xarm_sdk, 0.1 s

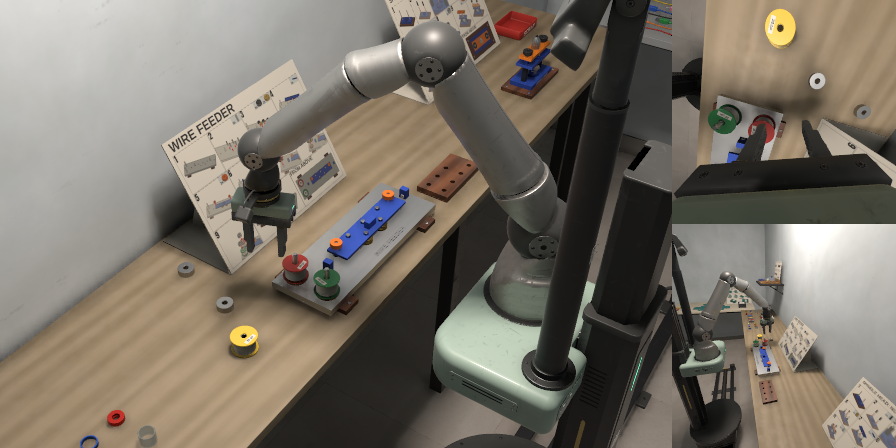R 492 207 128, 0 0 -100, 92 39 0, 50. Base. Camera -342 1155 1201, 45 -63 -63, -82 -58 0
arm.set_servo_cartesian([492.5, 206.6, 128.5, 179.9, 0.1, 113.0])
arm.set_gripper_position(388)
base.move(0.0, 0.0, 0.0)

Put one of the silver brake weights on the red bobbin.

arm.set_servo_cartesian([519.3, 247.9, 125.5, 179.9, 0.0, 113.0])
base.move(0.0, -0.1, 0.0)
